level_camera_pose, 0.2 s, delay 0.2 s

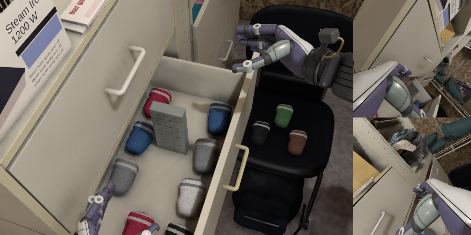R 82 531 515, -97 22 10, 13 15 98, 93, tips 15 -10 122, 21 103 119, 4 105 123, -13 105 119, -28 101 98. L -131 634 243, 68 17 71, 72 5 -70, 93, tips 15 10 122, 21 -103 119, 4 -105 123, -13 -106 119, -28 -101 98. Camera 970, -6 83 56, 100 8 0
R520633379403522510513515598093t500500500i500500500m500500500r500500500l500500500 L467658311568517571572505430093t500500500i500500500m500500500r500500500l500500500

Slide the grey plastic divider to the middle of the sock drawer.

R508644379406534507514518597093
